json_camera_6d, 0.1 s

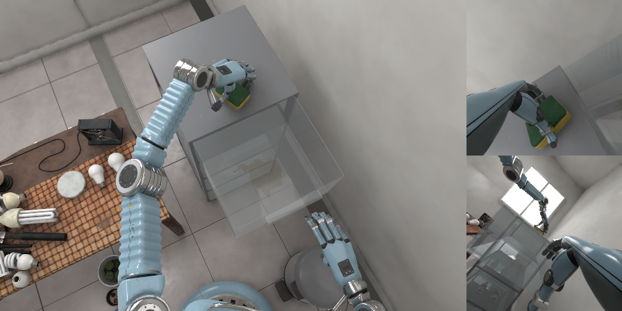R 252 248 1082, -18 -13 98, -34 -92 -18, 108, tips 16 23 126, 25 155 127, 7 155 127, -11 156 122, -28 156 103. L 3 -198 1121, -12 43 89, -75 55 -37, 84, tips 16 -39 127, 25 -139 127, 6 -139 127, -11 -140 122, -27 -143 106. Camera 1899, 0 -33 -94
{"right": {"position": [0.252, 0.248, 1.082], "rotation": [-0.924, 0.362, -0.124, -0.338, -0.924, -0.182], "gripper": 0.108, "thumb": [0.016, 0.023, 0.126], "index": [0.025, 0.155, 0.127], "middle": [0.007, 0.155, 0.127], "ring": [-0.011, 0.156, 0.122], "little": [-0.028, 0.156, 0.103]}, "left": {"position": [0.003, -0.198, 1.121], "rotation": [0.648, 0.718, -0.255, -0.751, 0.548, -0.368], "gripper": 0.084, "thumb": [0.016, -0.039, 0.127], "index": [0.025, -0.139, 0.127], "middle": [0.006, -0.139, 0.127], "ring": [-0.011, -0.140, 0.122], "little": [-0.027, -0.143, 0.106]}}

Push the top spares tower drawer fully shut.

{"right": {"position": [0.247, 0.239, 1.086], "rotation": [-0.924, 0.362, -0.124, -0.338, -0.924, -0.181], "gripper": 0.108, "thumb": [0.016, 0.023, 0.126], "index": [0.025, 0.155, 0.127], "middle": [0.007, 0.155, 0.127], "ring": [-0.011, 0.156, 0.122], "little": [-0.028, 0.156, 0.103]}, "left": {"position": [0.002, -0.202, 1.111], "rotation": [0.648, 0.718, -0.255, -0.752, 0.547, -0.368], "gripper": 0.084, "thumb": [0.016, -0.038, 0.127], "index": [0.025, -0.139, 0.127], "middle": [0.006, -0.139, 0.127], "ring": [-0.011, -0.140, 0.122], "little": [-0.027, -0.143, 0.107]}}
